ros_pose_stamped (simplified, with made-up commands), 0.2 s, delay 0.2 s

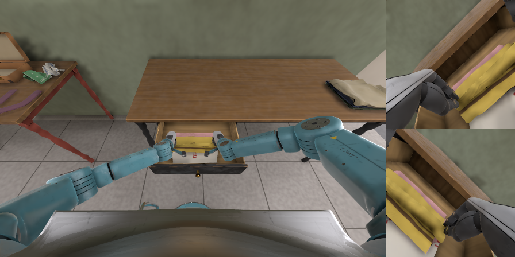R 490 -128 732, 15 0 -99, 99 1 15, 0, tips 14 43 123, 22 50 125, 5 43 122. L 487 110 732, 15 0 -99, -99 -1 -15, 0, tips 14 -37 124, 21 -48 125, 5 -45 123. Base. Head 0 55. Camera 125 0 1399, 57 0 -82, 0 -100 0
right_pose: {position: {x: 0.4900, y: -0.1280, z: 0.7321}, orientation: {x: 0.702, y: 0.708, z: 0.054, w: 0.052}}
right_gripper: {position: 0.0000}
right_thumb: {thumb_x: 0.0141, thumb_y: 0.0425, thumb_z: 0.1232}
right_index: {index_x: 0.0222, index_y: 0.0496, index_z: 0.1255}
right_middle: {middle_x: 0.0051, middle_y: 0.0426, middle_z: 0.1224}
left_pose: {position: {x: 0.4867, y: 0.1104, z: 0.7320}, orientation: {x: -0.709, y: 0.701, z: -0.052, w: 0.054}}
left_gripper: {position: 0.0000}
left_thumb: {thumb_x: 0.0144, thumb_y: -0.0372, thumb_z: 0.1237}
left_index: {index_x: 0.0215, index_y: -0.0476, index_z: 0.1248}
left_middle: {middle_x: 0.0047, middle_y: -0.0454, middle_z: 0.1227}
base: {forward: 0.0000, left: 0.0000, turn_left: 0.000}
head: {pan: -0.001, tilt: 0.960}

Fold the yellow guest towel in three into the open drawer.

right_pose: {position: {x: 0.4883, y: -0.1281, z: 0.7296}, orientation: {x: 0.703, y: 0.708, z: 0.051, w: 0.049}}
right_gripper: {position: 0.0001}
right_thumb: {thumb_x: 0.0200, thumb_y: 0.0764, thumb_z: 0.1039}
right_index: {index_x: 0.0181, index_y: 0.0246, index_z: 0.1116}
right_middle: {middle_x: 0.0049, middle_y: 0.0356, middle_z: 0.1183}
left_pose: {position: {x: 0.4849, y: 0.1106, z: 0.7297}, orientation: {x: -0.709, y: 0.702, z: -0.050, w: 0.051}}
left_thumb: {thumb_x: 0.0205, thumb_y: -0.0734, thumb_z: 0.1047}
left_index: {index_x: 0.0174, index_y: -0.0221, index_z: 0.1100}
left_middle: {middle_x: 0.0050, middle_y: -0.0374, middle_z: 0.1184}
base: {forward: 0.0000, left: -0.0002, turn_left: 0.000}
